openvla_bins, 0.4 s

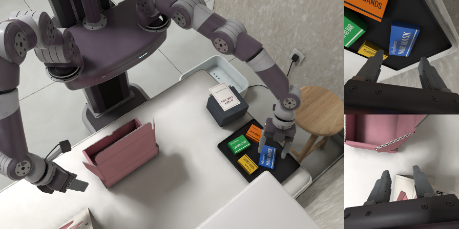R -281 201 881, 39 38 84, 78 34 -52, 44. L 357 131 1066, -7 82 57, 96 22 -19, 71. Base. Camera 1754, 2 -48 -88

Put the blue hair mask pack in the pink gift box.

128 128 128 128 128 128 121 128 137 147 128 131 130 176 128 128 128
